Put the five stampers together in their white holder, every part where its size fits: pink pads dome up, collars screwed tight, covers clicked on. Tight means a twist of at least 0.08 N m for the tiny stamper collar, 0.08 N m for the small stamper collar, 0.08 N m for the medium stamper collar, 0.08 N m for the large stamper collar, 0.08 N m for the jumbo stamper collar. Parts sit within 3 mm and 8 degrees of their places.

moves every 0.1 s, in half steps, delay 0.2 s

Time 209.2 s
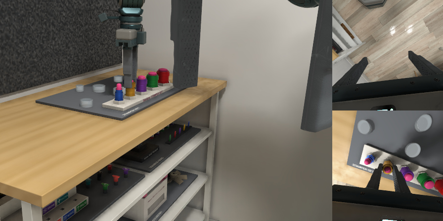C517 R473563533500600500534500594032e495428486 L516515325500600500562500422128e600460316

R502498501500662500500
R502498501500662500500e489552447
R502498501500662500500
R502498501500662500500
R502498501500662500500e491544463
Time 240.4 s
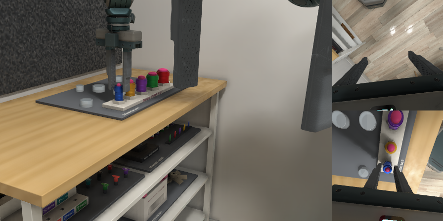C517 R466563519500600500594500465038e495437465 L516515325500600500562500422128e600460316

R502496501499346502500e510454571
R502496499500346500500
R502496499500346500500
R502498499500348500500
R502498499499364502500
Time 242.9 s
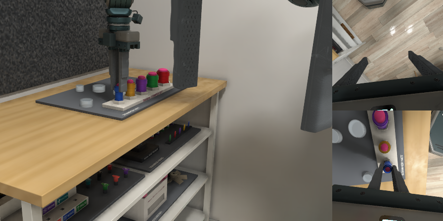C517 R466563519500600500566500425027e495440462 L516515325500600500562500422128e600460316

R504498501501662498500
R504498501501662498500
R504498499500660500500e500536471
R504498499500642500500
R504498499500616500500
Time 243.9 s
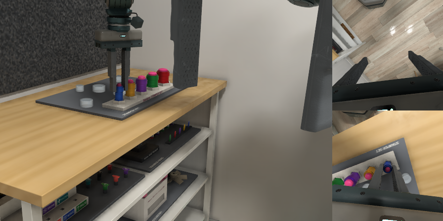C517 R466563519499600500416500445027e494452451 L516515325500600500562500422128e600460316

hold
R504498499501500498514
R504498499501500498511
hold
hold
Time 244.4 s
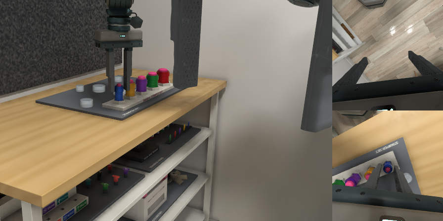C517 R467564519500600500415500447041e494452452 L516515325500600500562500422128e600460316

R502498501500498500500
R502498501499484502500
R502498501499462502500
R502496501499426502500e500486508
R502496501500392500500
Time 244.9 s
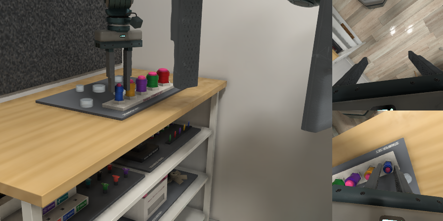C517 R467564519500600500417500444038e494453452 L516515325500600500562500422128e600460316

R502496501500366500500e502472517
R502498499500354500500
R502498499500348500500
R502496499500346500500e502468523
R502496501502346501500
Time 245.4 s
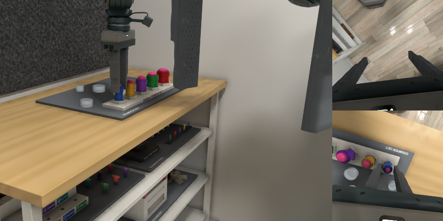C517 R467564519500600500478500403038e494448455 L516515325500600500562500422128e600460316

R502498501500346500500
R504498501500346500500e503464534
R502498501500346500500
R502496501499346502500
R502496499499346502500e506456547
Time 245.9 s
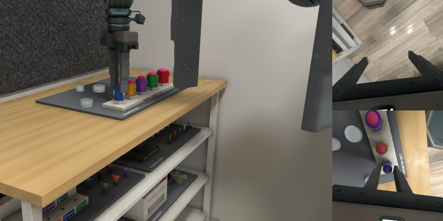C517 R466564519500600500572500430038e495442460 L516515325500600500562500422128e600460316

R502496499499346502500
R504498499502346501500e507454558
R502498499502346501500
R502498501500346500500
R502496501500346500500
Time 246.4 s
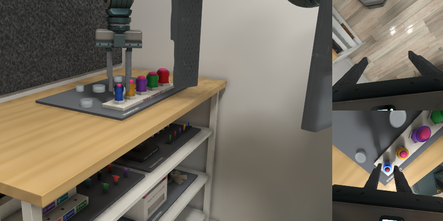C517 R467564519500600500597500525038e496433470 L516515325500600500562500422128e600460316

R502496501500346500500
R502496499499364502500
R501496498499388502462
R502498499499426502500
R502498499500458500500
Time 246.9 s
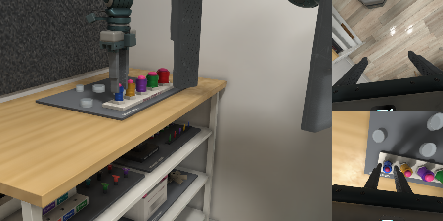C517 R467564519500600500532500595033e498424485 L516515325500600500562500422128e600460316

hold
R502498499500496500500
R502498499500538500500
R502498501500586500500
R502498501500626500500
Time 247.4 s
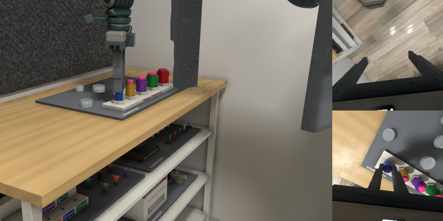C517 R467564519500600501508499600026e499422490 L516515325500600500562500422128e600460316

R502498501500648500500
R502498501500656500500e486548413
R502498501500660500500
R502498501502660501500
R502498501502660501500e490556421
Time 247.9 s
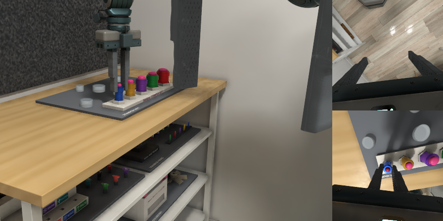C517 R467564519500600500580500560026e497428478 L516515325500600500562500422128e600460316

R502498501502660501500
R502498501502662501500
R502498501500662500500e495554443
R504498501500662500500
R504498501500662500500e497548456
